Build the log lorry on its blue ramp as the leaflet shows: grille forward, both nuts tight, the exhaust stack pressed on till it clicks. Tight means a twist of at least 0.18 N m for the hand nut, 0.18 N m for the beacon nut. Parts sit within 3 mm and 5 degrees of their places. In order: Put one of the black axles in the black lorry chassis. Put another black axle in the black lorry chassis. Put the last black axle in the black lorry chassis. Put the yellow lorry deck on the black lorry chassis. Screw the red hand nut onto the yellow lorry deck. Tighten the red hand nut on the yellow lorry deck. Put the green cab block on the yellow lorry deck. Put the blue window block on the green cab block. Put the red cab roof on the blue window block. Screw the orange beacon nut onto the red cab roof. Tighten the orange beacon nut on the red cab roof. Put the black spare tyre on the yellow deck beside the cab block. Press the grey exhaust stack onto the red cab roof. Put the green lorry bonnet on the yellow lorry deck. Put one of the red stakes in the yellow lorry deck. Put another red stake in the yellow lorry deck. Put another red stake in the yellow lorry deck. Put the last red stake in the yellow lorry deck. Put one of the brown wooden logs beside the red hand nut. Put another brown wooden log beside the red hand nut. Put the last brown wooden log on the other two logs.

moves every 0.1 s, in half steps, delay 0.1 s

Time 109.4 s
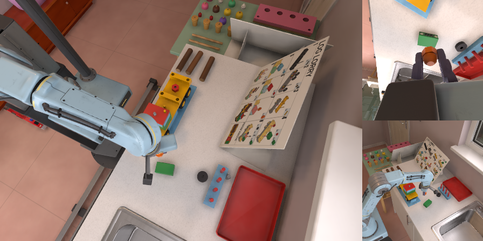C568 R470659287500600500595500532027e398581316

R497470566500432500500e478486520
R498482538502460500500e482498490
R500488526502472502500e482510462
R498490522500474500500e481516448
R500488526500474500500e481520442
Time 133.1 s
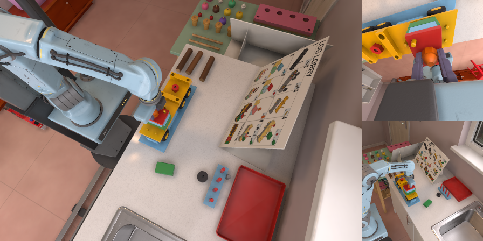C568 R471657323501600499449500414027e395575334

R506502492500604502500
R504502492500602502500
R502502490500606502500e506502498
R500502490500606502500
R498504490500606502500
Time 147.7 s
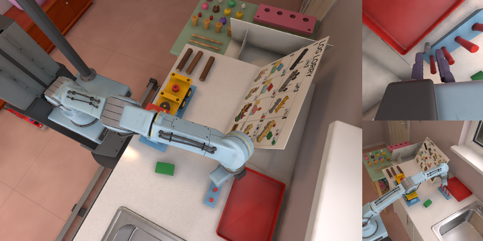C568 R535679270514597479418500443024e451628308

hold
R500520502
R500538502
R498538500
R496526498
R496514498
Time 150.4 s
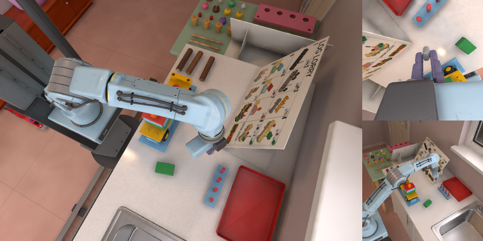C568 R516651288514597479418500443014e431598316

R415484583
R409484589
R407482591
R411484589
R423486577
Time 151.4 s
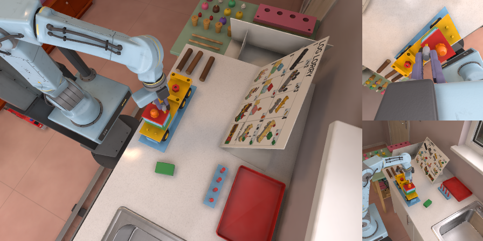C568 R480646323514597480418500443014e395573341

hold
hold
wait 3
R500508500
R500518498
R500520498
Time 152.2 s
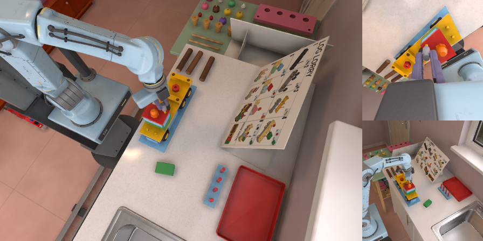C568 R480647323514597480418500443014e395574341

R500516500
R500516500
R500516500
R500514500
R500516500
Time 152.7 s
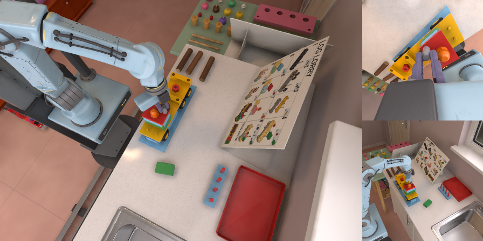C568 R480651323514597480418500443014e396574340

R500518500
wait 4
R500510500
R500504500
R500498500500500500500
R500494500
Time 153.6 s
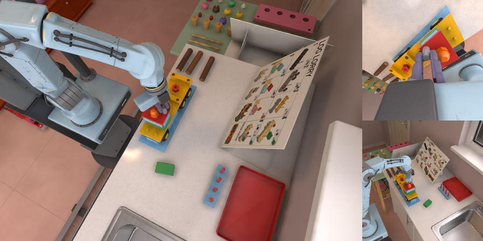C568 R480652322514597480418500443014e396574340

hold
hold
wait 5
R500500502
R502502502500500500510
R502502502500500500506
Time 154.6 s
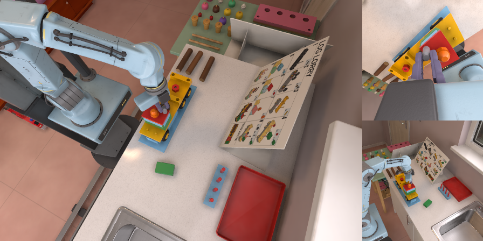C568 R480651323515597479418500443014e396574341

hold
hold
hold
hold
R496478504
R494454506500502500506
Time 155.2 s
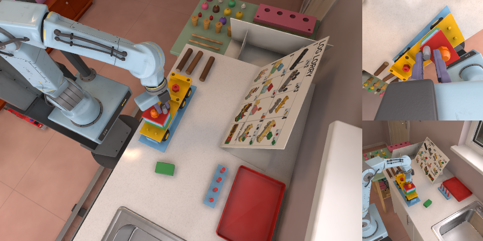C568 R480651323514597479418500443020e396574341

R496444488500510500500
R503456460500520500517
R507498426500534500500e522510466
R509540406502544500518
R511560394502548500500
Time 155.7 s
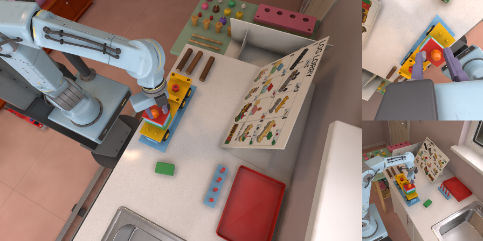C568 R480644312510597477408500461040e396574339

R509562396500548500518
R509562398500548500500
R509564398500546500515
R507578412500540500500
R505590430500532500500
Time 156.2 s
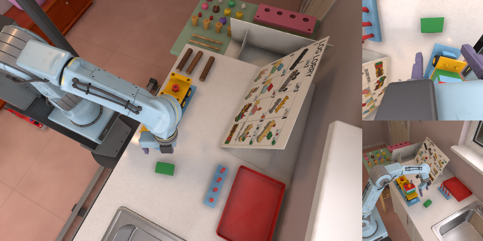C568 R483661284499597476400500505072e410582324

R503586456500520500500
R502574478498510500500
R500550494498504500500
R500530500
hold
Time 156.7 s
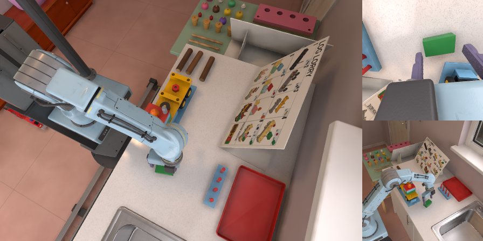C568 R484681275496597476402500518072e420591315

R500502502
hold
R500500500
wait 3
R500518498502500500500
R500536498
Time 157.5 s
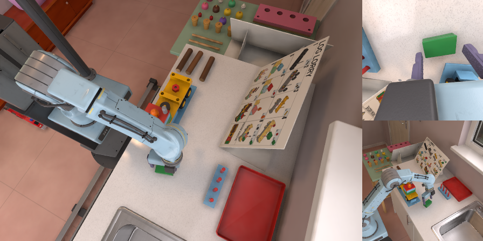C568 R484681275496597476402500518072e420591315

R500538498502502500500e508514482
R498526502
R496512500
R498504500
hold
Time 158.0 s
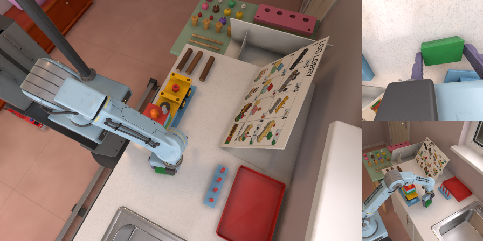C568 R483689275496597477402500519072e422594312

R500500500500500500460
R500500500500500500460
R500500500500500500460
R500500500500500500490
R500500500500500500490
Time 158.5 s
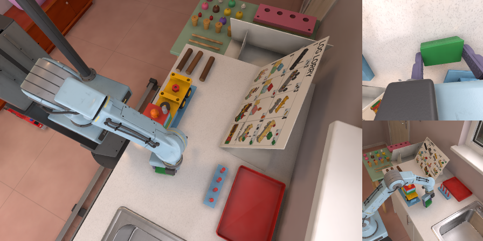C568 R483689275496597477402500519067e422594312

R500500500500500500490
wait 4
R500476500
R500448500500498500500
R500416500500496500500
R498396504500488500500
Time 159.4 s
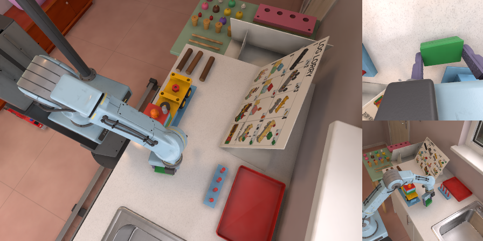C568 R483684275496597477402500518067e420592313

R490398516500462500500
R482414528500436500500
R476444536500418500500
R473472540500408500500
R473484542500408500500
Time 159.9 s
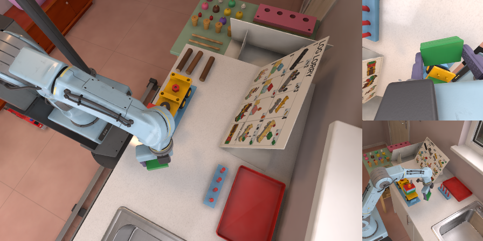C568 R480660280506597477403500474067e406582321

R475486542500412500500e442480511
R475486540500414500500
R474486536500416500500
R476486538500420500500
R474488538500420500500
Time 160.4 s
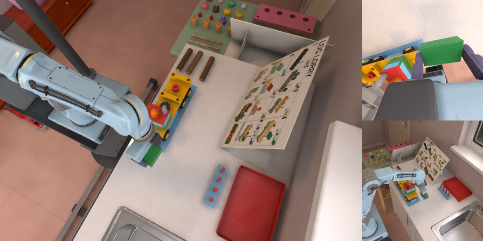C568 R472656291521597489454499411067e391576325

R472488536502422500500
R474488536502422500500
R474488538500418500500
R472486538500418498500
R470486538500416498500e478496502
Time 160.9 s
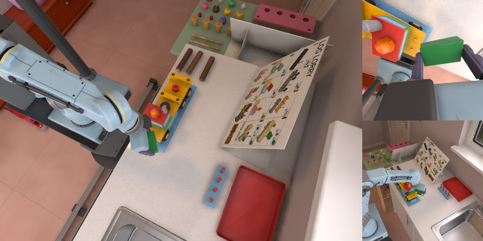C568 R465653302523597506528499404067e383574329

R468492538500416500500
R468512538502416500500
R474534534502426500500
R484556518500458500500
R494566506500486500500
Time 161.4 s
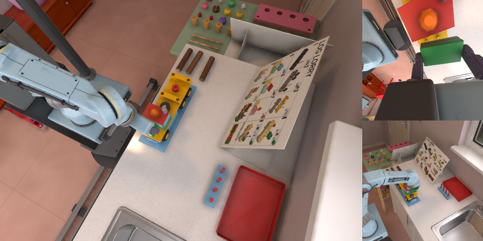C568 R457654312513597521587499450067e379574326

R500550500
R500526500
R500508500
R500502500
hold
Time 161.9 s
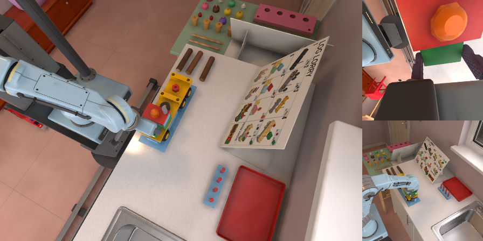C568 R456665313511597521589499455067e381576319

hold
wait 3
R500508500498498500500
R500518500
R502520500498500500500
R500516500
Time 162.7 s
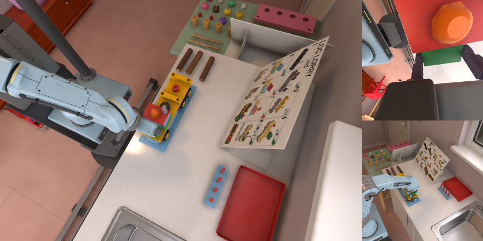C568 R457667313511597521590499456067e382577318

R500512500
R500512500
hold
hold
hold
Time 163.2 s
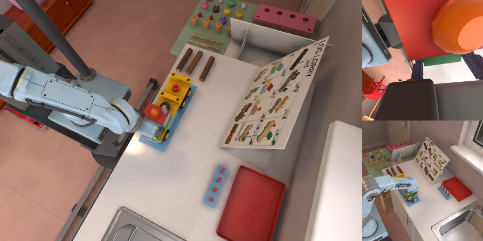C568 R457671313511597520590499456067e383577317

hold
hold
hold
R498500500500500500510
hold
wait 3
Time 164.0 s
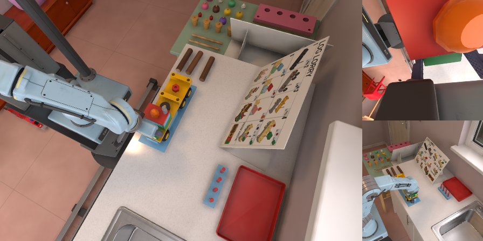C568 R456671313511597520590499456072e383577317

hold
R498474496
R502452490500502500492
R538458476500522500500
R581478459500542502483
R607496447502552502500
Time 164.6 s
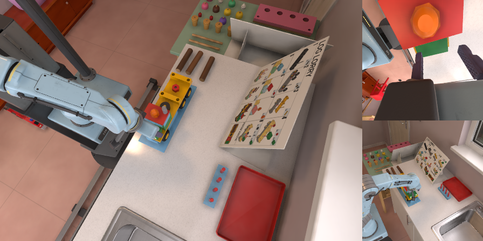C568 R462663309513597519584499446061e383576319

R615506445500558500490
R621512440500562498500
R621512440500562498488e588550463
R615510441500560498500
R619512438500562498488
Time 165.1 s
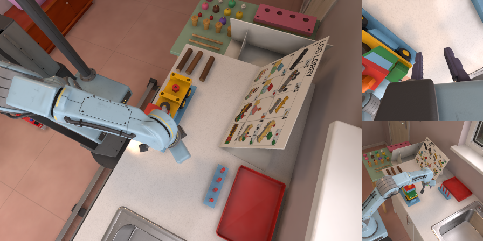C568 R493664293521597510543500410036e405588307

R619512440500560500500
R613512443500558500491
R599512449498552498500
R583510457498544498500
R556510471500530498500
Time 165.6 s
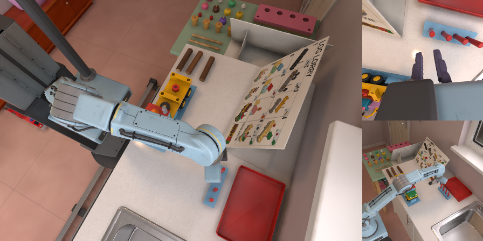C568 R523667279524597498492500400021e431605305

R524514486500512500500
R504506496
hold
R500502500
hold
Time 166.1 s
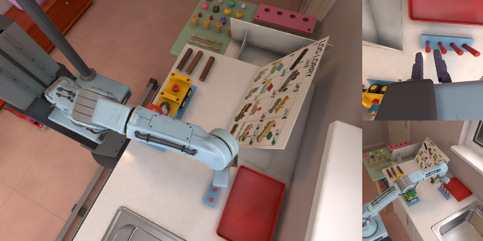C568 R528669276524597496483500401021e439613305

hold
R500514498498502500500
R500528498
R500536500
R500536500
R500526496
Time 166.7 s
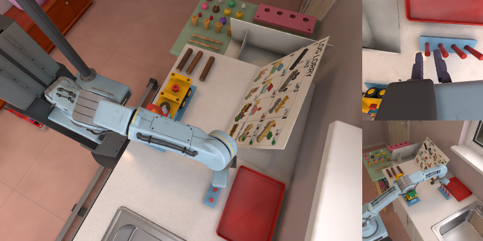C568 R528674276524597495482499402021e439614305

R500516494
R498506496
hold
hold
R500500500500500500479
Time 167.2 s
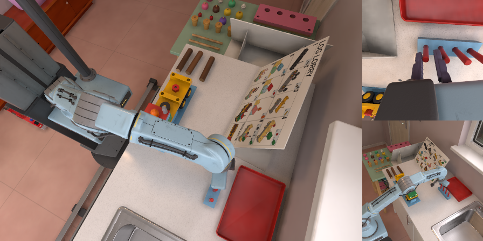C568 R528678275524597495482499402021e440615304

hold
hold
hold
hold
hold
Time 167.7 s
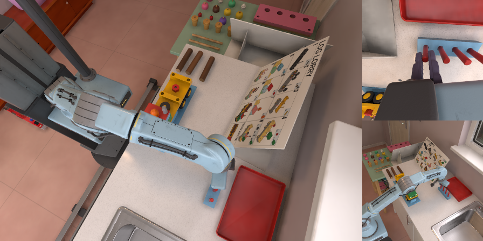C568 R528678275524597495482499402010e440615304

hold
hold
R500478500
R500454504
R490428518
R478420538
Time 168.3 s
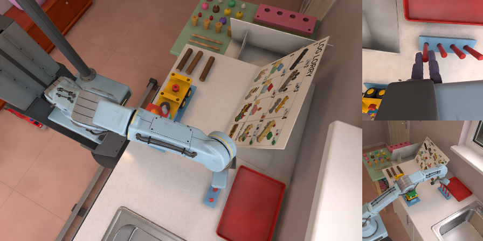C568 R528672276524597495482499402010e439614305

R461436567e452432531
R449462589
R443478599
R443484601
R441486603
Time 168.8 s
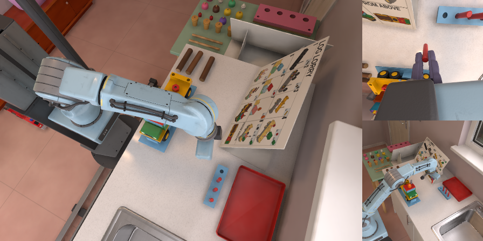C568 R515659297524597495482499402010e426596315

R441484601
R441484599
R441484599
R441484599
R445486595
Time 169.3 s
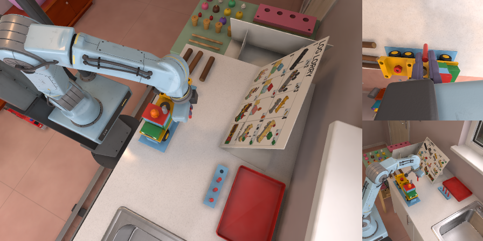C568 R499654324525597495482500402010e410581330

R453488581
R465492562
R480500536
R492508514
hold
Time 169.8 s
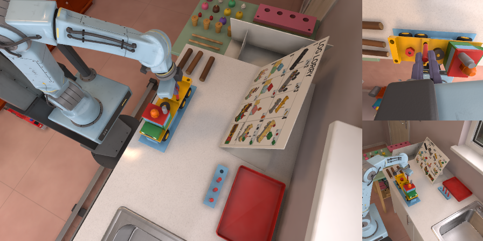C568 R489653341524597495482500402010e400575341

hold
hold
hold
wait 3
R500510500
R498522500
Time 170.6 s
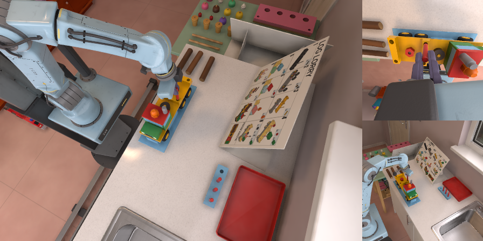C568 R489654341524597495482500402010e400575341

R498526500
R500524500
R500524500
R500522500
R500512500
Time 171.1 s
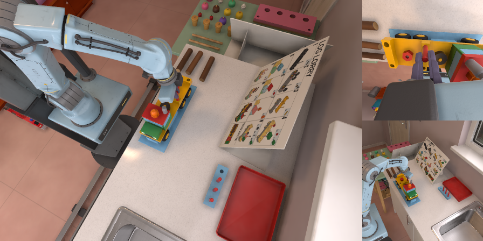C568 R489660341524597495482500402010e403576340

hold
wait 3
R500502502
R500502502500500502510
R500502502500500502506
hold
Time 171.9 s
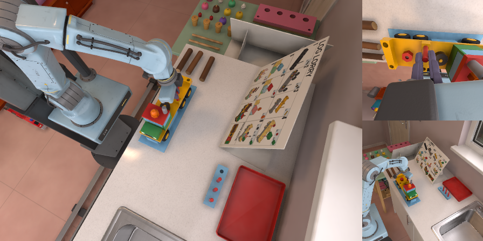C568 R489661341524597495482499402014e403576340

R500500500
hold
hold
R496478502
R494456498
R510454468
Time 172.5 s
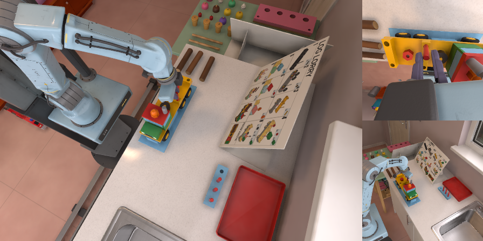C568 R489658342524597495482500402016e403576340

R531470434
R547494407e533520448
R551510395
R555518389502500498500
R553518391
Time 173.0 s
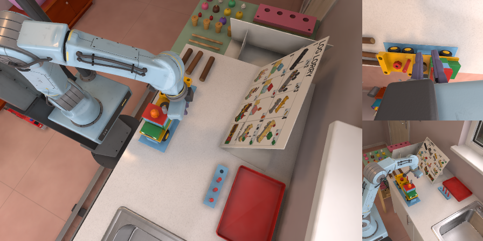C568 R499654320523597495482500402016e408580331

R553518391
R553518389
R555518391
R553516393500500498504
R553518393
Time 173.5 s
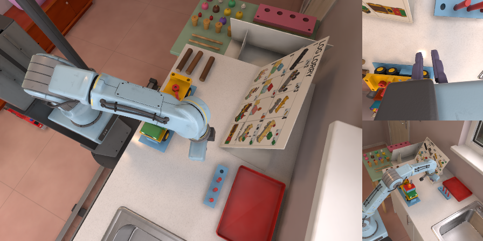C568 R513659290524597496482500402017e422593315

R549520395
R539528417
R529538442
R516536470
R506524492
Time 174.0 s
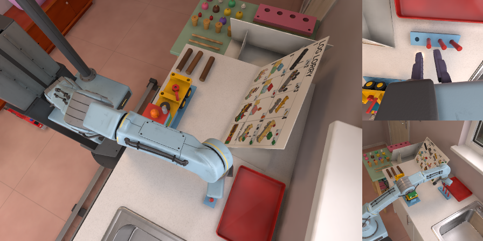C568 R524667268524597496482500402020e436612303

R500510500
hold
hold
hold
hold
R500514500
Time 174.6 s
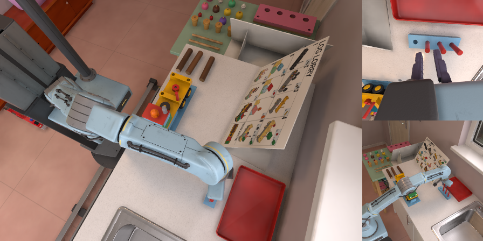C568 R524669268524597496482500402020e437614302

R500528500498500500500
R500538500
R500534500
R498526496
R498516494
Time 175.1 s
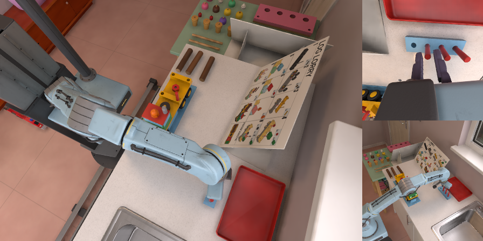C568 R524677268524597495482499402020e437615301

hold
hold
R500500500500500500479
hold
hold
hold
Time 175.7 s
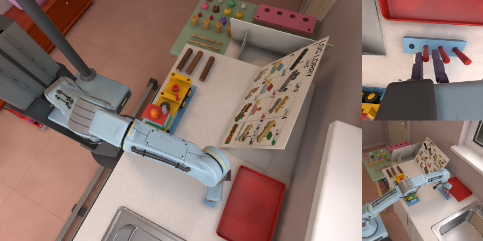C568 R524678267524597495482499402013e437615300

hold
hold
hold
hold
R500478500
R498454504
